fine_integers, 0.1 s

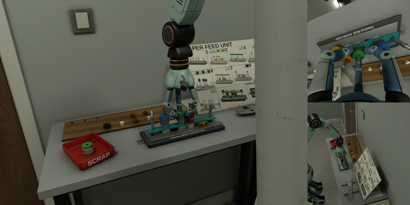R 401 65 78, 0 -1 -100, 75 66 0, 32, tips 0 -24 146, 20 12 146, -21 12 146. Base. Camera -199 371 357, 89 -31 -34, -36 -93 -7
40132,6493,7824,12958,28576,-59,3155,0,-2384,14589,2004,1188,14600,-2125,1154,14579,0,0,0

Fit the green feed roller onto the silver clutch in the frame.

40134,6493,8547,12806,28643,-57,6379,0,-4127,14592,3554,2061,14603,-3580,2044,14586,-5,5,0
